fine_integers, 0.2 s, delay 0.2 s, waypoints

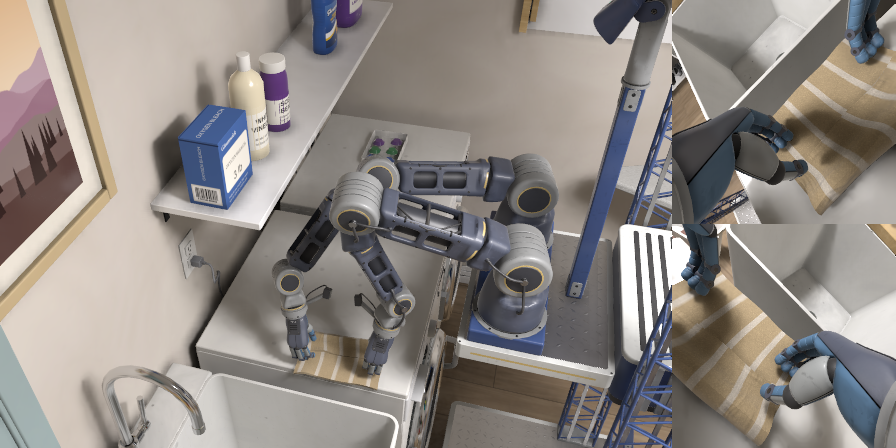R 662 165 35, -20 -38 -90, -11 92 -37, 29, tips 12 18 104, 18 60 105, 3 60 105, -11 61 102. L 508 158 34, 18 -41 -89, -4 -91 41, 29, tips 13 -18 105, 18 -60 105, 3 -60 105, -11 -61 102. Camera 259 1223 1377, 23 -73 -64, -96 -29 -1
66169,16516,3487,1007,-28663,5647,2910,1249,1842,10439,1758,6006,10529,347,6017,10538,-1097,6071,10179,50750,15767,3383,27052,-39,2542,2908,1254,-1845,10450,1755,-6022,10528,337,-6005,10498,-1078,-6078,10247

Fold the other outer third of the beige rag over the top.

65361,20957,2487,1092,-28864,4724,4291,1244,1172,10439,1759,6725,10532,345,6734,10541,-1099,6791,10180,50421,20354,2383,27699,-127,2588,4301,1250,-1154,10452,1757,-6721,10529,335,-6722,10501,-1078,-6774,10251
